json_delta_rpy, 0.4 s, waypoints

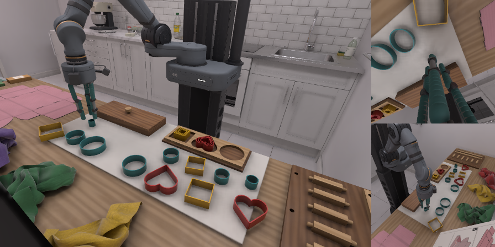R 477 -215 59, -1 1 -100, 19 -98 -1, 32. Camera 901 440 437, -76 -41 -50, -49 87 4

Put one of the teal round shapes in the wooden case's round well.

{"arm": {"position": {"x": -1.5, "y": 0.5, "z": -24.0}, "rotation": {"roll": -0.3, "pitch": -0.2, "yaw": 0.0}}}
